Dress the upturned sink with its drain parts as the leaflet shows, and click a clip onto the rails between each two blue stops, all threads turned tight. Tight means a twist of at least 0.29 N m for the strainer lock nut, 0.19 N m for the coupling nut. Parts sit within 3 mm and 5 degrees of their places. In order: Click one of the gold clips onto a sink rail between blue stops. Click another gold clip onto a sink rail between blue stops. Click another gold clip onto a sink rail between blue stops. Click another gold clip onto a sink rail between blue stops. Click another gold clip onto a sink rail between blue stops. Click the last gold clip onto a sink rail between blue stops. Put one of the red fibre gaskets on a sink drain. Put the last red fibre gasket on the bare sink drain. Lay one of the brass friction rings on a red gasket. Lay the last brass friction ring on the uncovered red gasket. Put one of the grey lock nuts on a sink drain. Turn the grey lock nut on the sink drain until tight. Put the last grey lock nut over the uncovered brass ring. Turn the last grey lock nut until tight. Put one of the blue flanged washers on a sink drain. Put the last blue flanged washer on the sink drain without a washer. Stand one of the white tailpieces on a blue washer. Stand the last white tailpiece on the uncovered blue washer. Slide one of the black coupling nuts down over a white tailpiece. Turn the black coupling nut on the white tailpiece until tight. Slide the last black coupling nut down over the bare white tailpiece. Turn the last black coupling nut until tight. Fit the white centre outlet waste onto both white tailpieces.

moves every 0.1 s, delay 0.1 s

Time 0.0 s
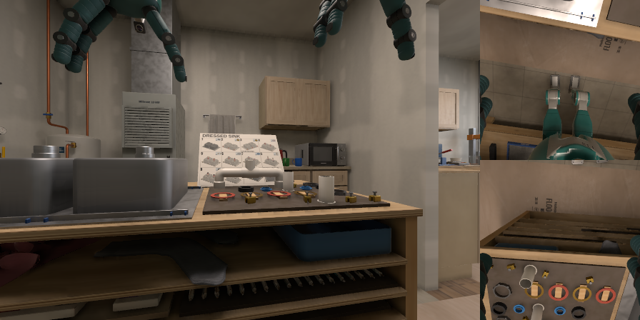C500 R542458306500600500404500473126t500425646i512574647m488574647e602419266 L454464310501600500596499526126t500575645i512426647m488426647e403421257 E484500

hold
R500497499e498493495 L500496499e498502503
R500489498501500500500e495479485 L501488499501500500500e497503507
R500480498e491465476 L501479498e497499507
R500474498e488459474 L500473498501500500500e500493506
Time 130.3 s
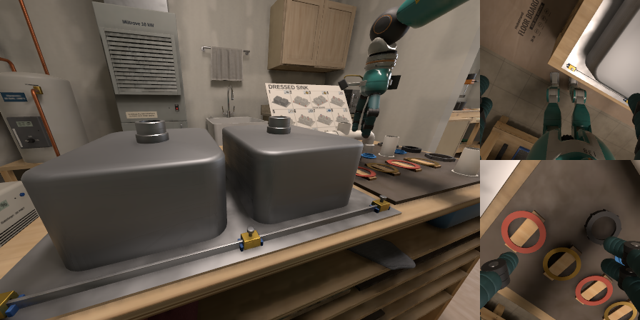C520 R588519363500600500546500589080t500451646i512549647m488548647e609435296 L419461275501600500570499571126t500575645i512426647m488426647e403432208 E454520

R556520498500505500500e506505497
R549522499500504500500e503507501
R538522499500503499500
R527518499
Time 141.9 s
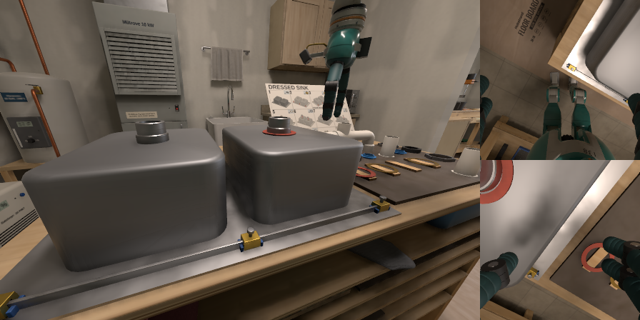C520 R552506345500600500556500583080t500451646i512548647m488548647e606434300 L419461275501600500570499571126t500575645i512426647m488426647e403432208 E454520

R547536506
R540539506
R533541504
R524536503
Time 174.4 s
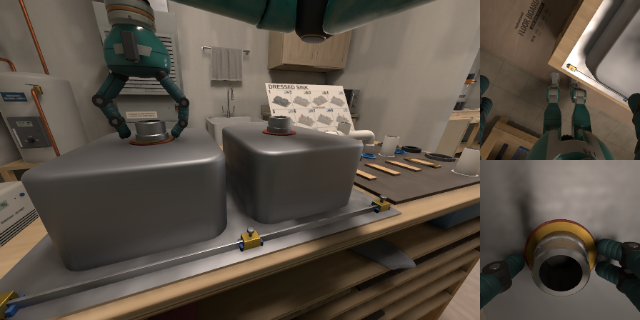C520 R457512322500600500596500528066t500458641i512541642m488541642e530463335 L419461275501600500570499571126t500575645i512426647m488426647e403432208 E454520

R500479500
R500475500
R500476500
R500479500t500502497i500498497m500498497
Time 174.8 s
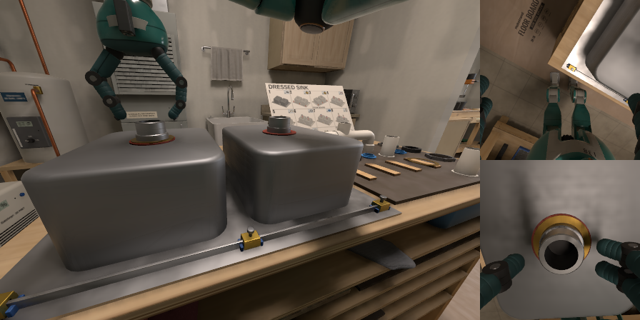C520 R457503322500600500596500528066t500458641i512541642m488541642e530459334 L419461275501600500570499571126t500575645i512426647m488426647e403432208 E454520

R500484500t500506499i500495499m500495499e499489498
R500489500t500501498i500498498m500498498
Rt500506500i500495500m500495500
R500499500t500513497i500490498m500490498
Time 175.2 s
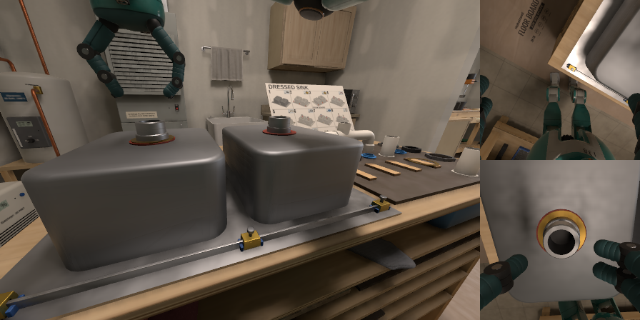C520 R457496322500600500596500528059t500462640i512538641m488538640e529454333 L419461275501600500570499571126t500575645i512426647m488426647e403432208 E454520

Rt500500501i500499500m500499500
Rt500494499i500504499m500504499
Rm500507500
B499498500
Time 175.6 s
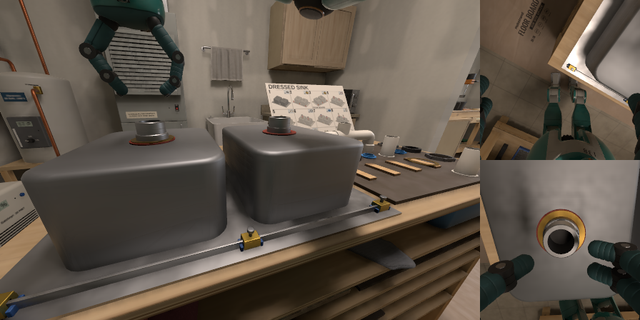C520 R457495322500600500596500528052t500465639i512534640m488534640e529454333 L419461275501600500570499571126t500575645i512426647m488426647e403432208 E454520

B496493500
B494488500
B491483500
B489479500
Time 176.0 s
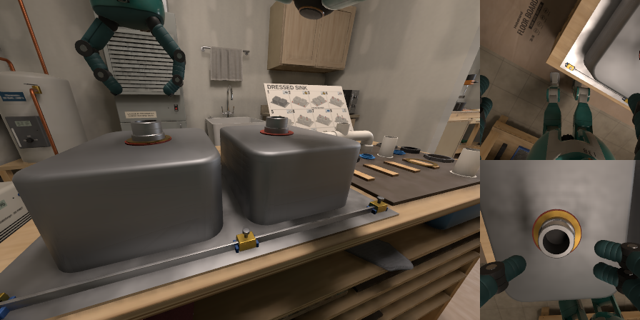C520 R457495322500600500596500528061t500460638i512538639m488538639e530454333 L419461275501600500570499571126t500575645i512426647m488426647e403432208 E454520

B487476500
B485473500
B483469501
B482467501
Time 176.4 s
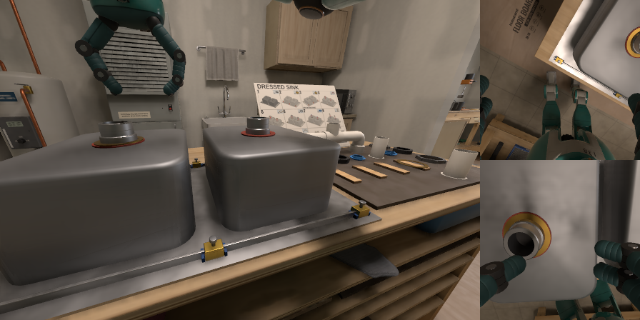C520 R457495322500600500596500528061t500460638i512539639m488538639e529454333 L419461275501600500570499571126t500575645i512426647m488426647e403432208 E454520

B481465500
B481464500
B481463500
B480464500
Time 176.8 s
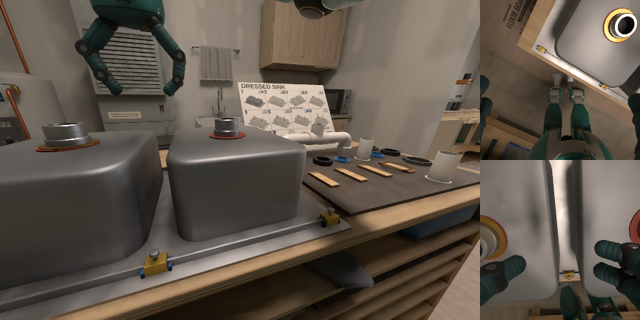C520 R457495322500600500596500528061t500460638i512539639m488538639e529454333 L419461275501600500570499571126t500575645i512426647m488426647e403432208 E454520

B481465500
B482466500
B483468501
B484471501
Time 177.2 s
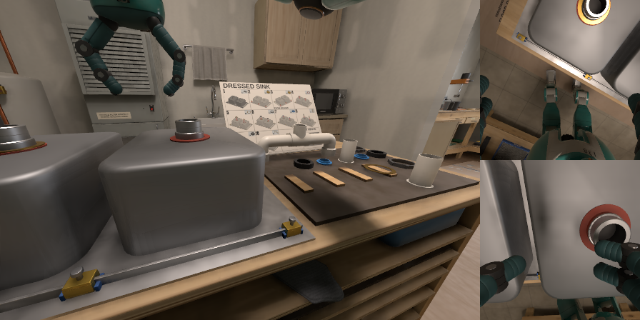C520 R457495322500600500596500528061t500460638i512539639m488538639e529454333 L419461275501600500570499571126t500575645i512426647m488426647e403432208 E454520

B486474500
B488477500
B490481500
R499500500 B492486500
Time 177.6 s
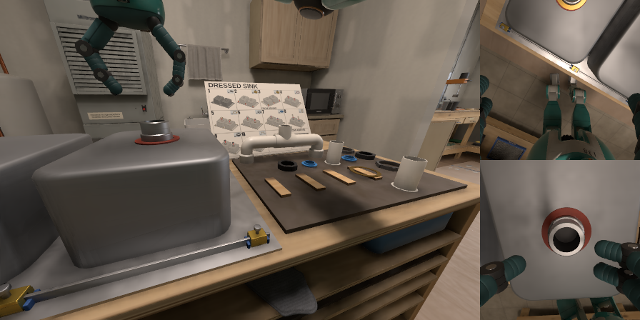C520 R457495322500600500596500528061t500460638i512539639m488538639e529454333 L419461275501600500570499571126t500575645i512426647m488426647e403432208 E454520

B495491500
B498496500
hold
hold
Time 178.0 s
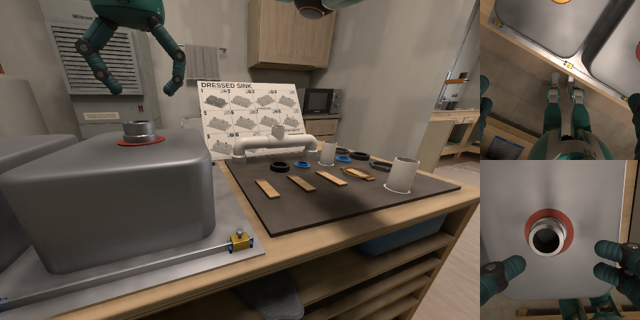C520 R457495322500600500596500528061t500460638i512539639m488538639e529454333 L419461275501600500570499571126t500575645i512426647m488426647e403432208 E454520

hold
hold
R502500500
R506501501
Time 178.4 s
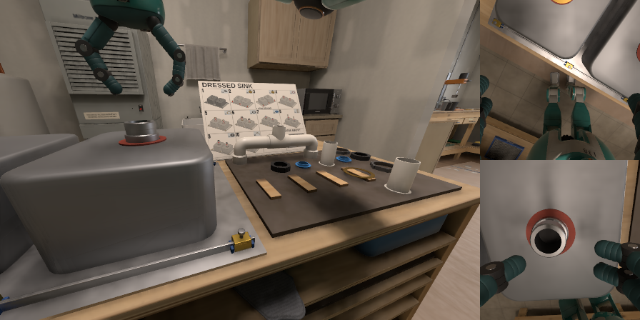C520 R457495322500600500596500528061t500460638i512539639m488538639e529454333 L419461275501600500570499571126t500575645i512426647m488426647e403432208 E454520

R513501503
R525502506
R537503508
R548505511
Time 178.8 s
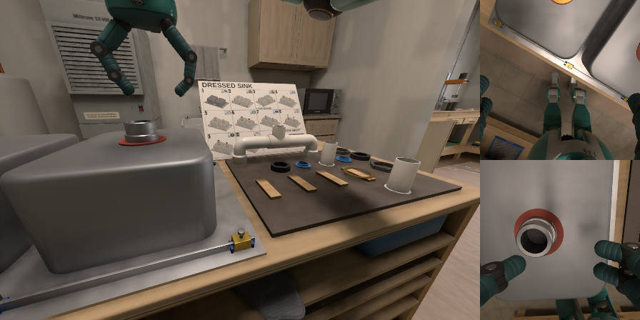C520 R464496323500600500596500528061t500460638i512539639m488538639e536454335 L419461275501600500570499571126t500575645i512426647m488426647e403432208 E454520

R556506513
R561508513
R561510513
R561512513500500499500
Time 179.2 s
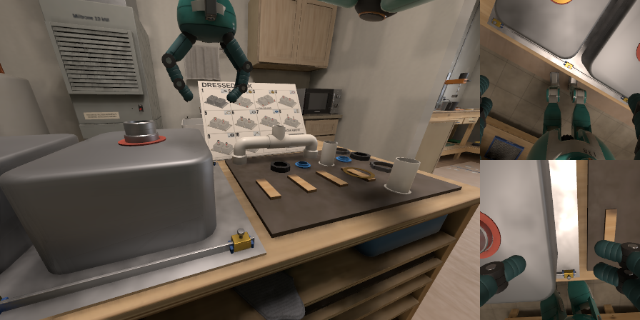C520 R487499328499600500596501528061t500460638i512539639m488538639e561454334 L419461275501600500570499571126t500575645i512426647m488426647e403432208 E454520

R560513514
R560514513
R560516513
R559518513
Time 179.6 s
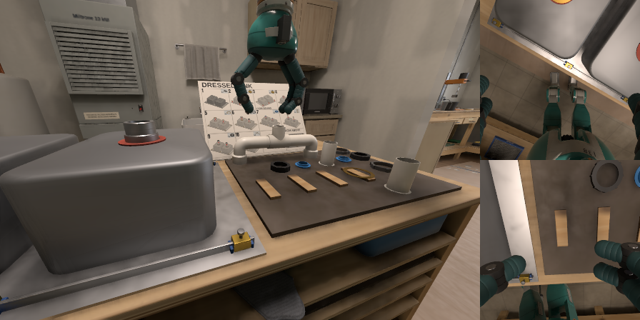C520 R514504334499600500596501528061t500460638i512539639m488538639e588449323 L419461275501600500570499571126t500575645i512426647m488426647e403432208 E454520

R558519513
R558521514e529481461
R557522513
R556523513
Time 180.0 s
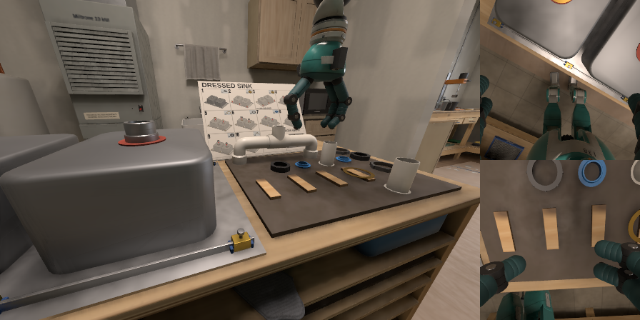C520 R541513339500600499596501528061t500460638i512539639m488538639e605439305 L419461275501600500570499571126t500575645i512426647m488426647e403432208 E454520

R556525513
R551527512
R545528510
R535526508
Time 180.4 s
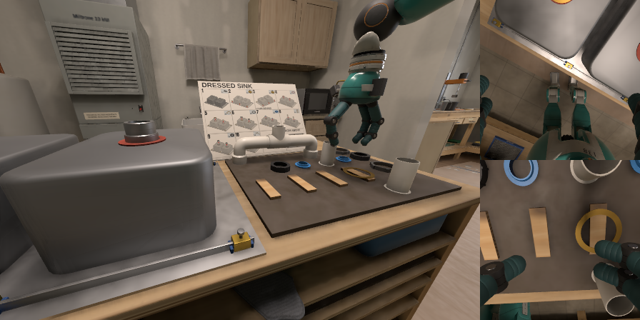C520 R565524345499600499596501527061t500460638i512539639m488538639e610434295 L419461275501600500570499571126t500575645i512426647m488426647e403432208 E454520

R524522506e502504501
R513516503
R505511501
hold
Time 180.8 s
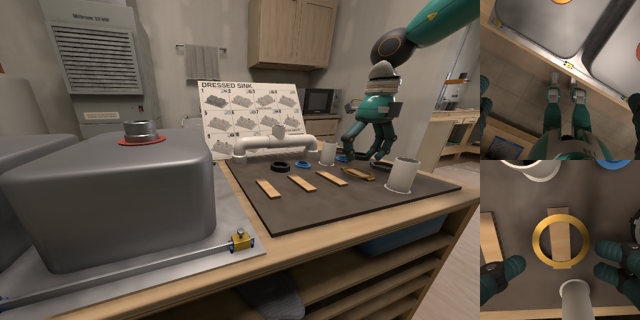C520 R577534347499600500596501528061t500460638i512539639m488538639e610435295 L419461275501600500570499571126t500575645i512426647m488426647e403432208 E454520

R500501500
hold
hold
R499503500
R498506501
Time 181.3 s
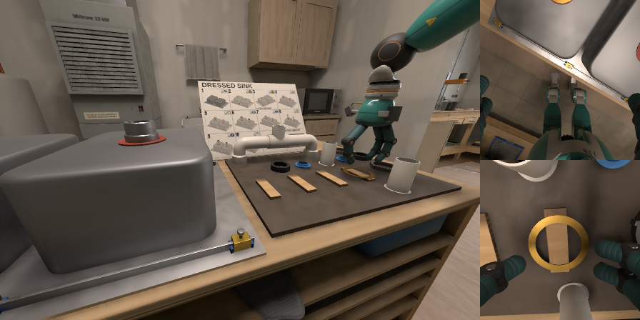C520 R577535347500600500596500528061t500460638i512539639m488538639e610435295 L419461275501600500570499571126t500575645i512426647m488426647e403432208 E454520

R498509501
R498512501501500500500
R498511500
R499507499
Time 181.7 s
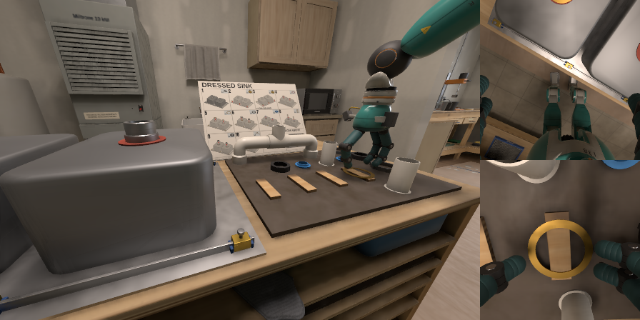C520 R576539347500600500596500528061t500460638i512539639m488538639e609436298 L419461275501600500570499571126t500575645i512426647m488426647e403432208 E454520

hold
R500501500
hold
hold
R501501500
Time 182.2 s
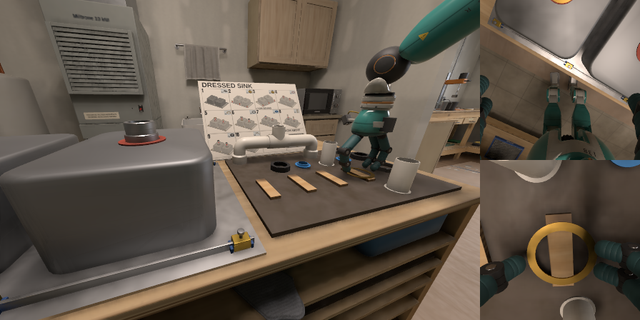C520 R576541347500600501596500528061t500460638i512539639m488538639e609436299 L419461275501600500570499571126t500575645i512426647m488426647e403432208 E454520

R501502500
R501503500
R500504500
R500505500
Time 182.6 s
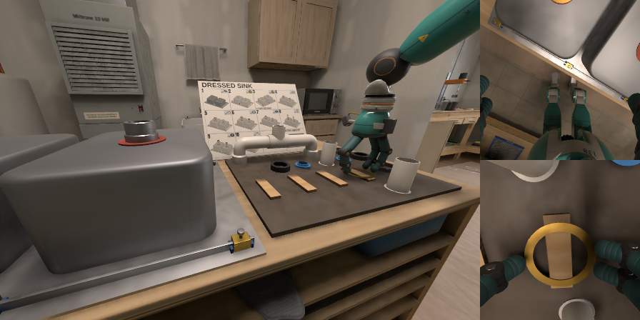C520 R576542347500600501596500528061t500460638i512539639m488538639e609437299 L419461275501600500570499571126t500575645i512426647m488426647e403432208 E454520

R500504500
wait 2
Rt500502500i500499500m500498500
Rt500506499i500496500m500496500
hold
R500501500
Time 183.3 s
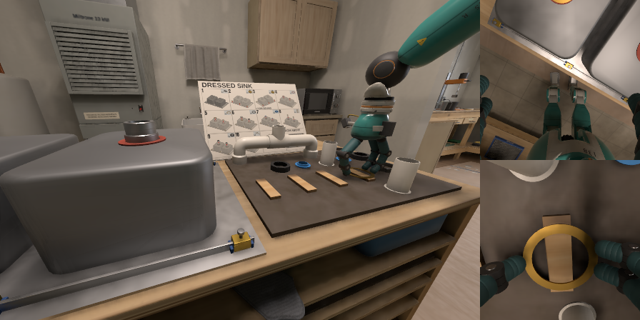C520 R576543347500600501596500528061t500461638i512539639m488539639e608437300 L419461275501600500570499571126t500575645i512426647m488426647e403432208 E454520

hold
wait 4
R499501499
hold
hold
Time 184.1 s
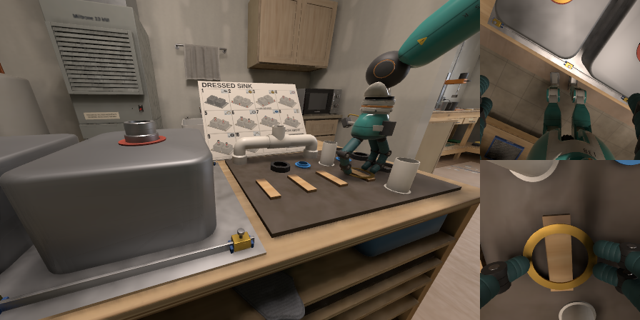C520 R576543347500600501596500528056t500465637i512537639m488537639e609437299 L419461275501600500570499571126t500575645i512426647m488426647e403432208 E454520

R500501500i500498499m500497499
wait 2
Rt500502499
R499500500
hold
Rt500503499i500497499m500497499
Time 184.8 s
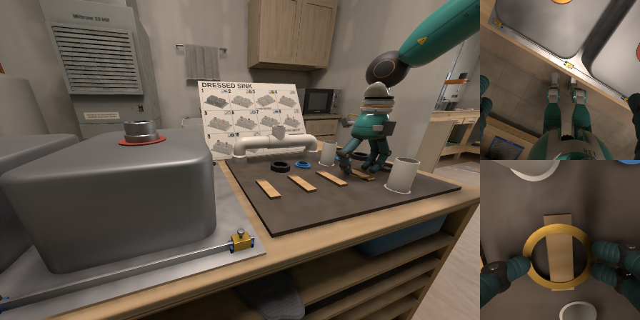C520 R576543347500600501596500528054t500465637i512536639m488536639e609437299 L419461275501600500570499571126t500575645i512426647m488426647e403432208 E454520

hold
Rt500504499i500496499m500496499
Rt500505499
Rt500506498i500495499m500495499
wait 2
R501499501
R501498501
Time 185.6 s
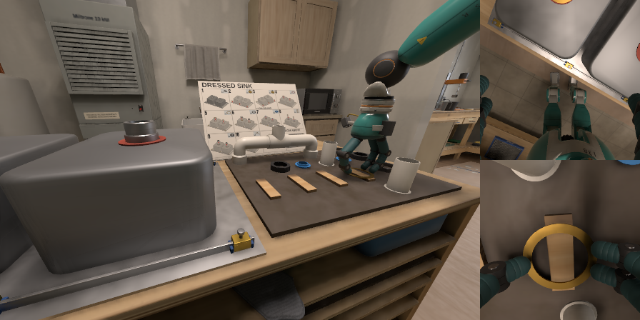C520 R576543347500600501596500528053t500465636i512535638m488535638e609437299 L419461275501600500570499571126t500575645i512426647m488426647e403432208 E454520

R500496501
R500495500
hold
R500499500
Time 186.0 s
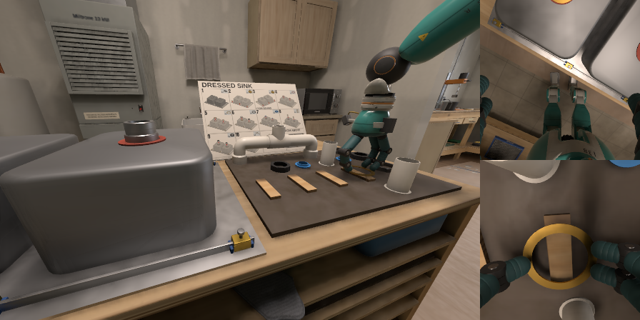C520 R576541347500600501596500528053t500465636i512535638m488535638e609436299 L419461275501600500570499571126t500575645i512426647m488426647e403432208 E454520

hold
hold
R500498500t500505499i500496499m500496499
R500496500t500504499i500497499m500497499
R499493499t500503499i500498499
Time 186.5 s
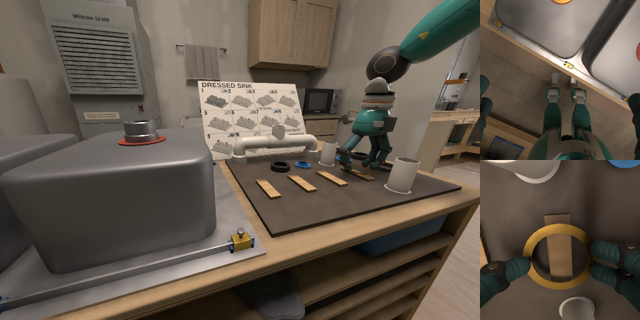C520 R576540347500600501596500528053t500465636i512535638m488535638e609436298 L419461275501600500570499571126t500575645i512426647m488426647e403432208 E454520

R496489499m500498499
R488484497t500502499
R479480495
R468477493i500499499
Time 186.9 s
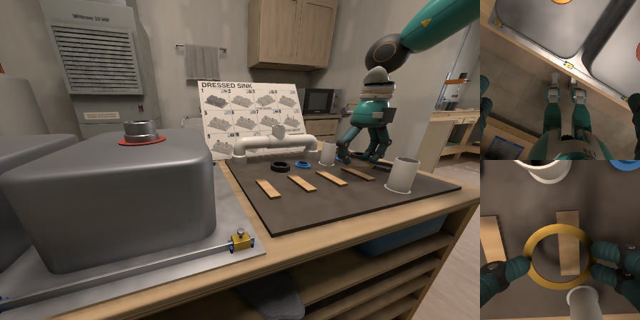C520 R572535346500600501596500528054t500465636i512535638m488535638e609435297 L419461275501600500570499571126t500575645i512426647m488426647e403432208 E454520

R459476491
R451475489m500499500e495509514
R447475487i500499500
R445476487t500502499m500498499
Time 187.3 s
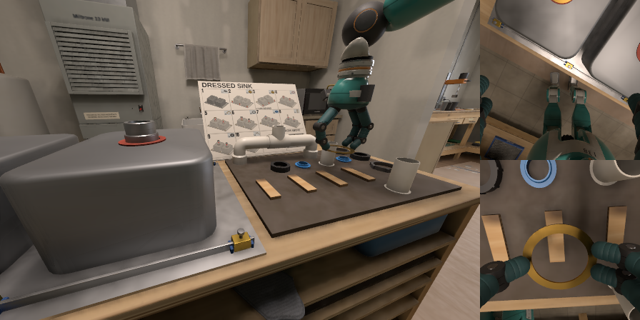C520 R553524342500600501596500528054t500464636i512535637m488535638e608436299 L419461275501600500570499571126t500575645i512426647m488426647e403432208 E454520

R445478487499500500500i500498499
R444478488
R443479487
R443481487
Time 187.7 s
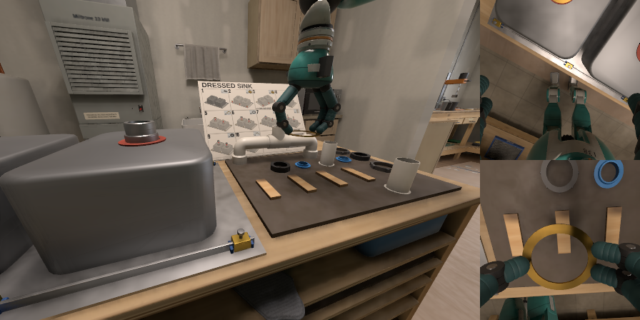C520 R528514337500600500596500528054t500464636i512535637m488535637e600443312 L419461275501600500570499571126t500575645i512426647m488426647e403432208 E454520

R443482487
R442483487e448515532
R442485487
R441486487
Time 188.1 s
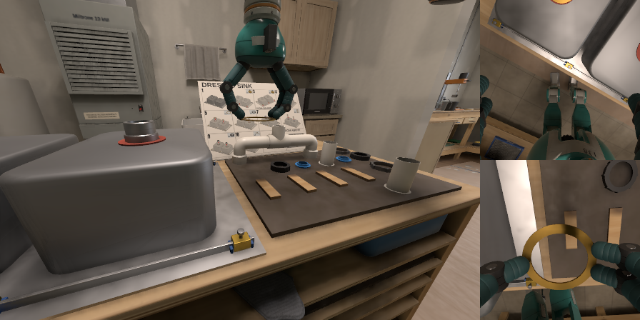C520 R502506331500600500596500528054t500464636i512535637m488535637e580451328 L419461275501600500570499571126t500575645i512426647m488426647e403431208 E454520

R441488487
R441490486
R442491486
R445495487499500501500
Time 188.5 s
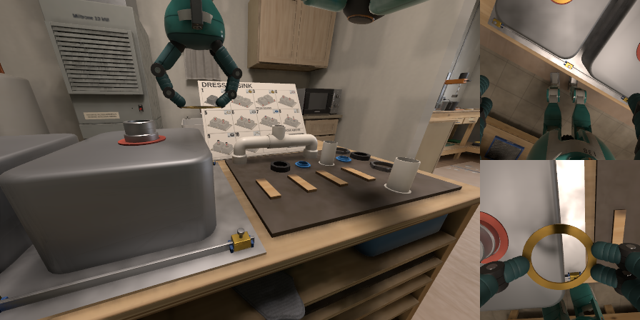C520 R476500326501600500596499528054t500464636i512535637m488535637e552455336 L419461275501600500570499571126t500575645i512426647m488426647e403431208 E454520

R451500489
R462504491
R473506493
R484506497
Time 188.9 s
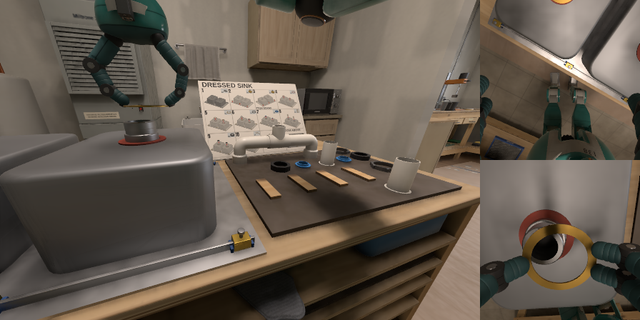C520 R457501321501600499596500528054t500464636i512535637m488535637e530457334 L419461275501600500570499571126t500575645i512426647m488426647e403431208 E454520

R493506499
R498504500
hold
hold
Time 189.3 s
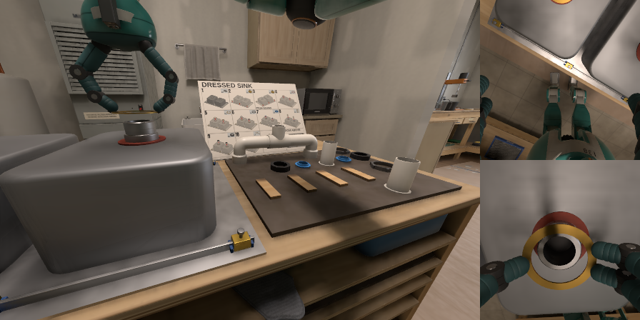C520 R454503321500600500596500528054t500464636i512535637m488535637e526458333 L419461275501600500570499571126t500575645i512426647m488426647e403431208 E454520

R500502500
R500503500
R500506501
R500509501
R500511500
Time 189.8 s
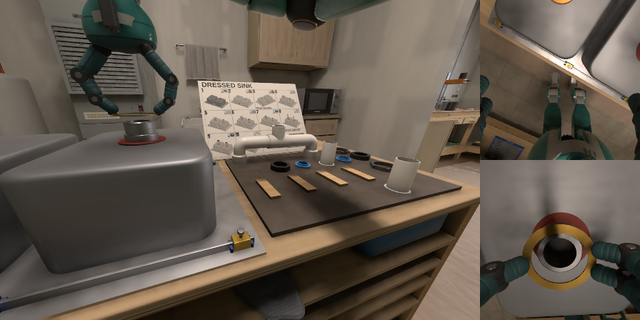C520 R453504321500600500596500528054t500464636i512535637m488535637e526459333 L419461275501600500570499571126t500575645i512426647m488426647e403432208 E454520

R500512500
R500511500
R500510500
R500509500
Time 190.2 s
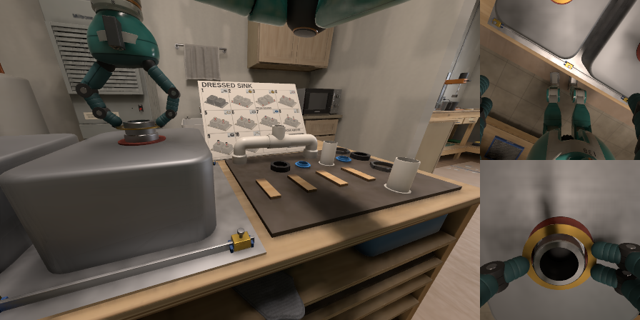C520 R454509321500600500596500528054t500464636i512535637m488535637e526461334 L419461275501600500570499571126t500575645i512426647m488426647e403432208 E454520

R500508500
R500505500
R500503500
R500502500t500501501i500500501m500500501
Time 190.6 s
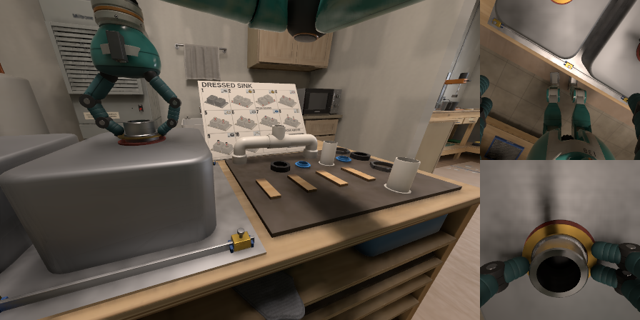C520 R454513321500600500596500528054t500464636i512535637m488535637e527463334 L419461275501600500570499571126t500575645i512426647m488426647e403431208 E454520

Rt500497504i500503504m500503504
Rt500494505i500506505m500505505
Rm500505504
Ri500503502
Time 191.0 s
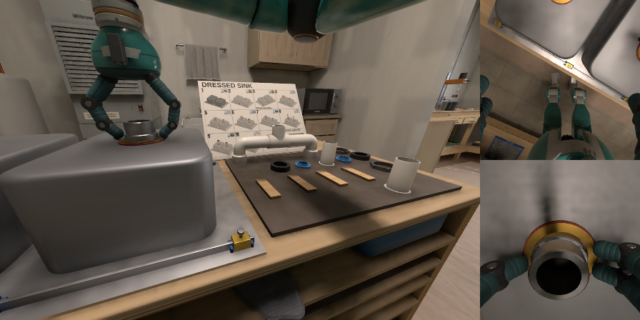C520 R454513321500600500596500528059t500461639i512538640m488538640e527463334 L419461275501600500570499571126t500575645i512426647m488426647e403431208 E454520

Rt500499501m500501501
Ri500500501
hold
hold
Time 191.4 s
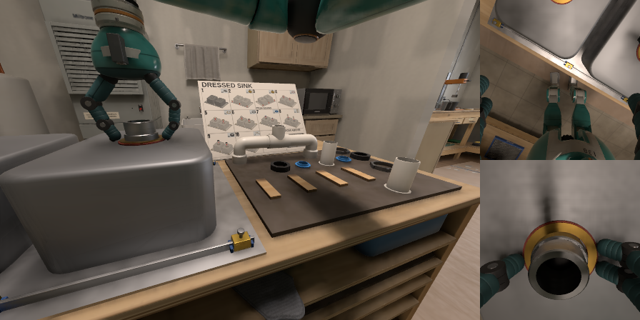C520 R454513321500600500596500528066t500458641i512541642m488541642e527463334 L419461275501600500570499571126t500575645i512426647m488426647e403432208 E454520

hold
R500495500
R500490500
R500482500
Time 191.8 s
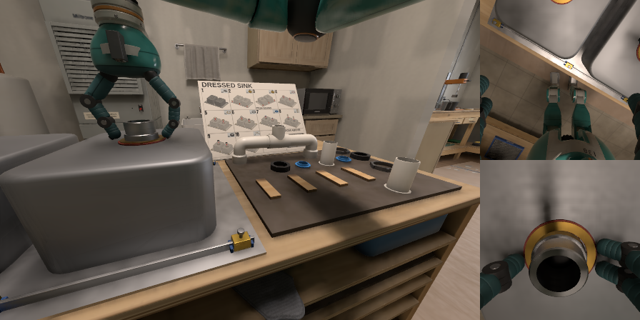C520 R454512321500600500596500528066t500458641i512541643m488541642e527463334 L419461275501600500570499571126t500575645i512426647m488426647e403432208 E454520

R500478500
R500481500
R500487500e499490498
R500494500
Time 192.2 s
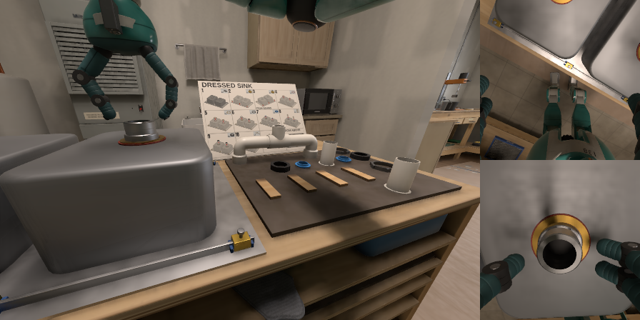C520 R454504321500600500596500528066t500458641i512541643m488541642e526459333 L419461275501600500570499571126t500575645i512426647m488426647e403432208 E454520

hold
hold
hold
hold
hold
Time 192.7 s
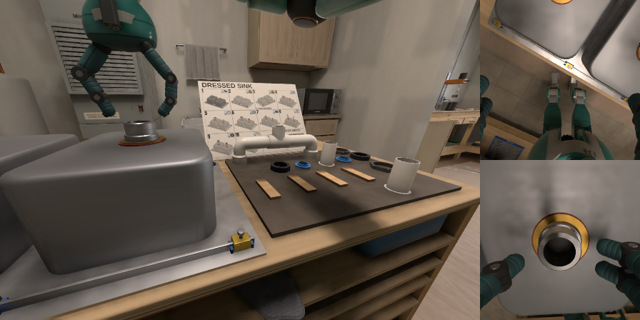C520 R454503321500600500596500528066t500458641i512541643m488541642e526458333 L419461275501600500570499571126t500575645i512426647m488426647e403432208 E454520

Rt500498501i500501501m500502501
Rt500490504i500509504m500509504
Rt500478506i500518505m500520505
Rt500473504i500527504m500528504
Rt500478500i500524500m500520501
Rt500486498m500514499
